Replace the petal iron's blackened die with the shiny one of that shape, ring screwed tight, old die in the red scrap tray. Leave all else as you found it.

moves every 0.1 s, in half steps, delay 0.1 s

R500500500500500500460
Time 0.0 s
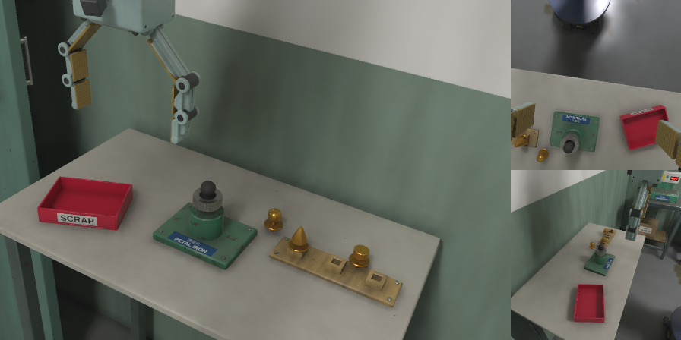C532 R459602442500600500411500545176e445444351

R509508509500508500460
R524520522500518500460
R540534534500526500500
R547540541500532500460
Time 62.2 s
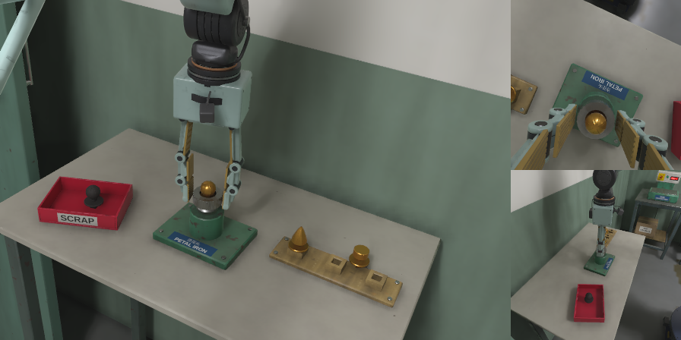C532 R489650470500600500400500504065e467480391

R500500500500420500500
R500500500500422500500
R500500500500422500500
R500498498502420500500
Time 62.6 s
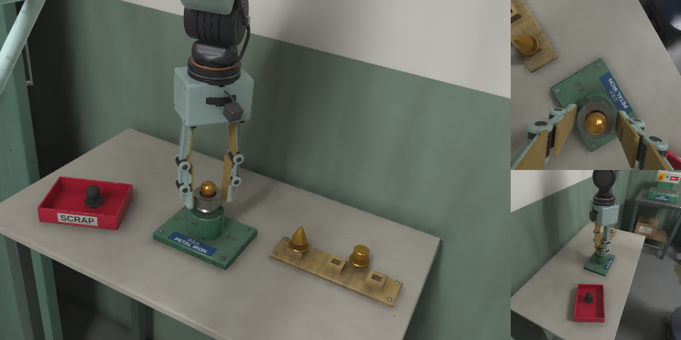C532 R489650470500600500415500447065e467480391

R500500500502420500500
R500500500500422500500
R500500500500420498500
R500500500500420498500
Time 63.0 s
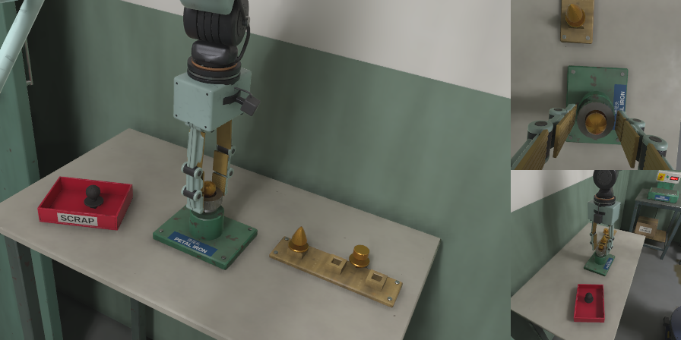C532 R489650470500600500460500408065e467480391

R500498500500420500500
R500500500500430500460
R500500500500464500460
R500500500500496500460
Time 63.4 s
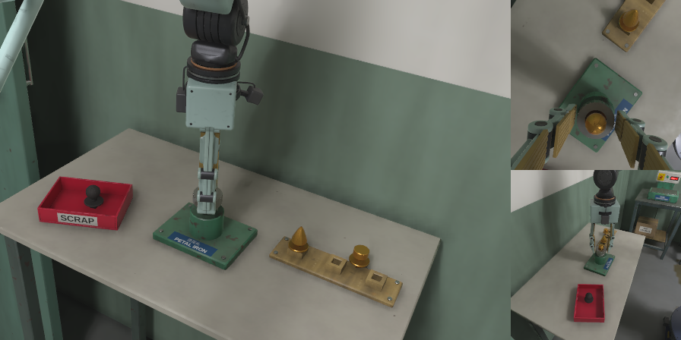C532 R489649469500600500506500400061e467480391

R500500500500518500460
R500500500500536500490
R500500500500558500490
R502502500500574500490
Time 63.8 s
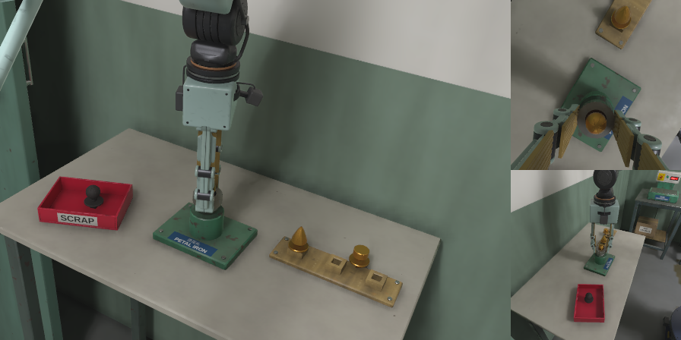C532 R489649470500600500480500402055e467480391

R502502500500578500500
R500502500500578500500
R500502500500580500500
R500502500500580500500
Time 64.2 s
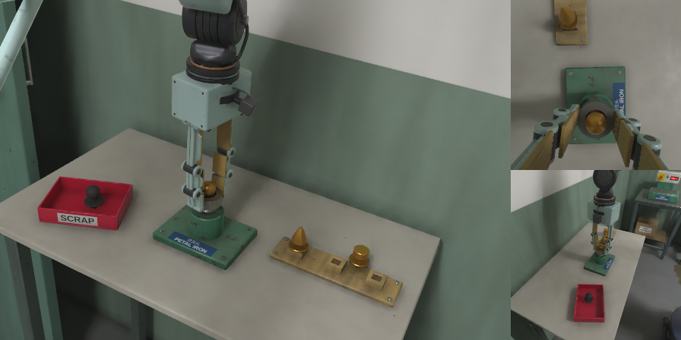C532 R489650470500600500428500430055e467480391

R502502500500580500500
R502502500500580502500
R500502498500580500500
R500502498500580500500
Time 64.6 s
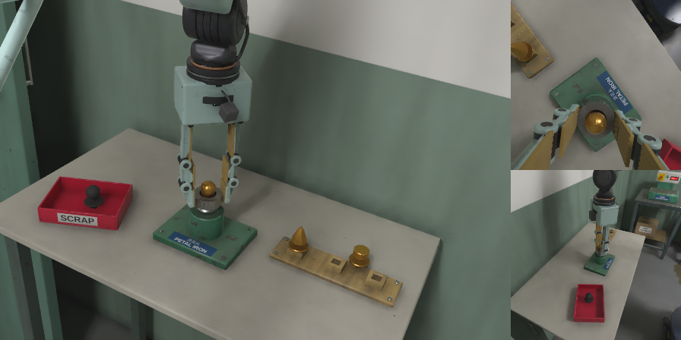C532 R489650470500600500401500483055e467480391

R500502498500580502500
R500502498500580500500
R500502498502580500500
R500502498502580500500
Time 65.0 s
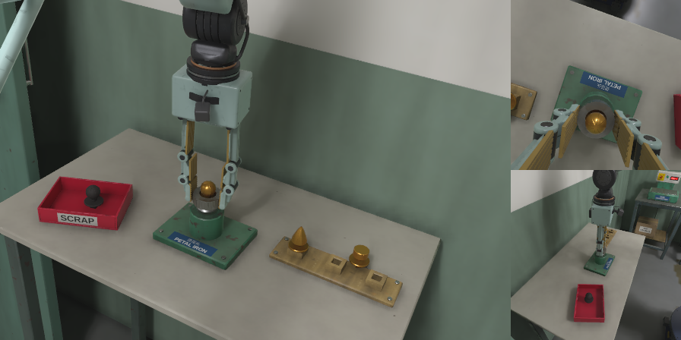C532 R489650470500600500409500542055e467480391

R500502498500580500500
R500502500500580502500
R500502500500580502500
R500502500500580502500
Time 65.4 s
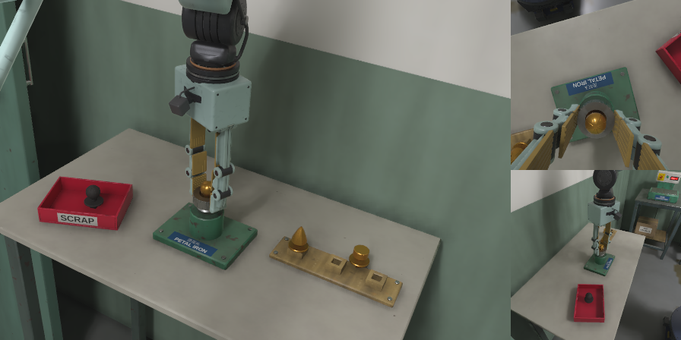C532 R489650470501600500449500586055e467480391

R500502500500578502500
R500502500502580502500
R500502500502580502500
R500502500502580502500
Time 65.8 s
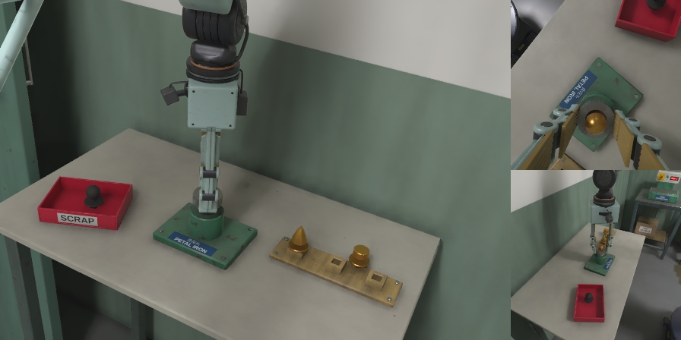C532 R489650470501600500507500600055e467480391

R500502500502580502500
R500502500502580502500
R500502500502580500500
R500502500502580500500
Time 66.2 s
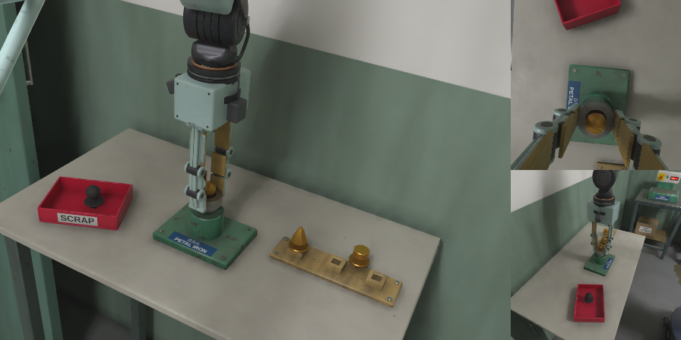C532 R489650469500600499562500578055e467480391

R500502500502580500500
R500502500502578500500
R500502500502578500500
R500502500502580500500
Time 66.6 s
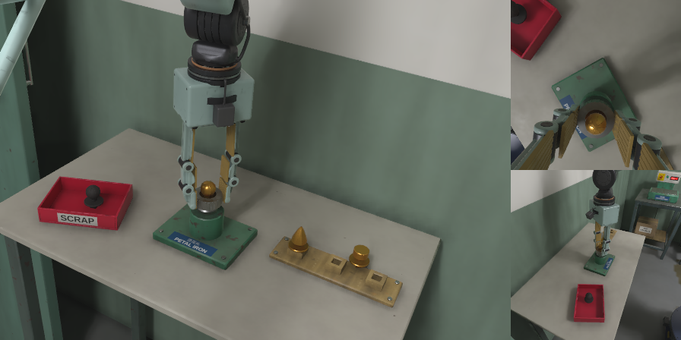C532 R489650469500600500596500530055e467480391

R500502500502566500500
R500502500502534500500
hold
hold
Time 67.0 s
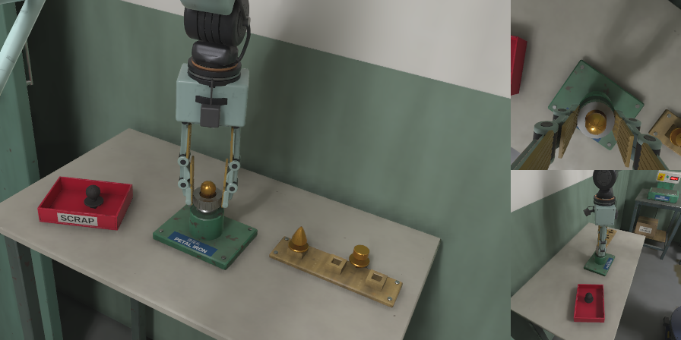C532 R489650469500600500600500499055e467480391

R500502500500496500510
R500502500500492500500
R500502500500482498500
R500500500500468500500
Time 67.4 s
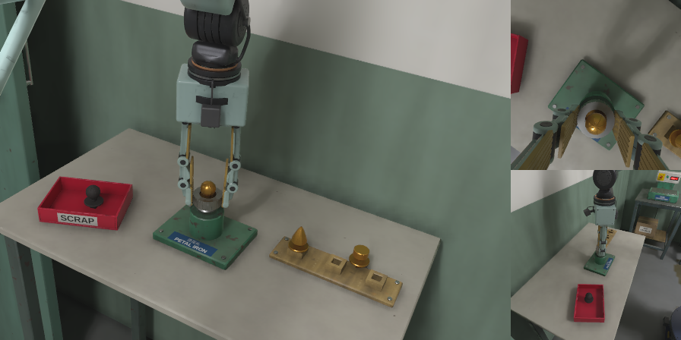C532 R489650469500600500600500505065e467480391

R500500502500448500500
R502500502502428500500
R498500500500418500500
R500498498500418500500
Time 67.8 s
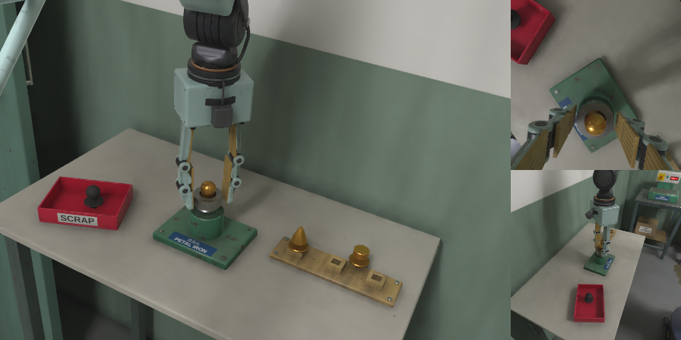C532 R489650469500600500585500552065e467480391

R500500500500420500500
R500500500500420500500
R500500500500418500500
R500500500500418500500
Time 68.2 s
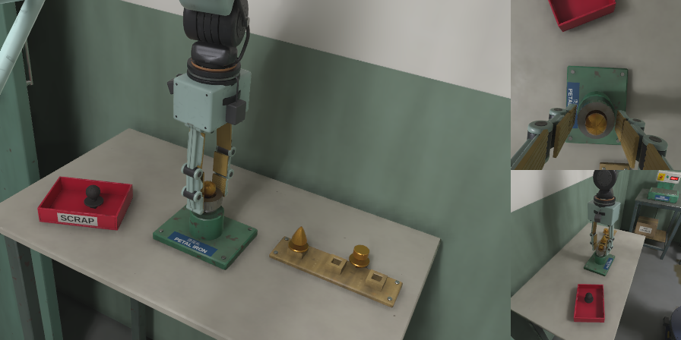C532 R489650469500600500540500592065e467480391

R500500500500420500500
R500500500500420500500
R500500500500418500500
R500500500500418500500
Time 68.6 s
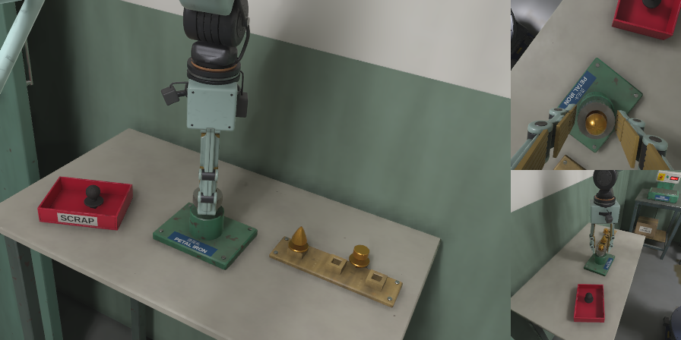C532 R489650469500600500480500598065e467480391

R500500500500418500500
R500500500500420500500
R500500500500420500500
R500500500500420500500
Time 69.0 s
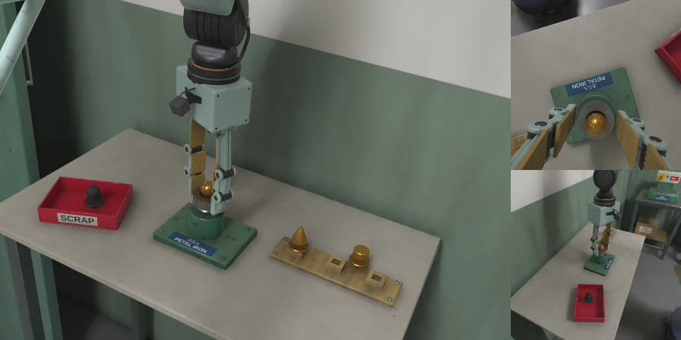C532 R489650469500600500427500569065e467480391

R500500500500418500500
R500500500500418498500
R500500500500418498500
R500498500500420500500
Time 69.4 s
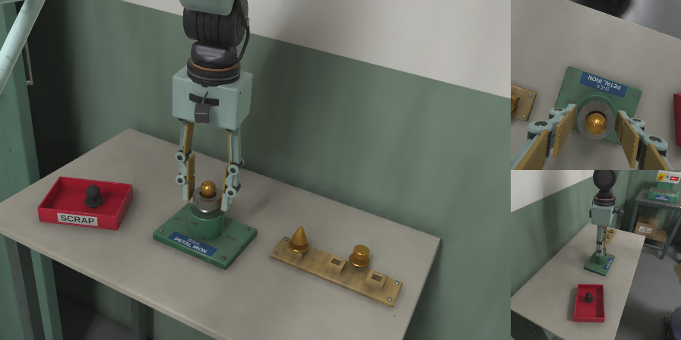C532 R489650469500600500401500514065e467480391

R500500500500420500500
R500500500500420500500
R500500500500418500500
R502500500500418500500
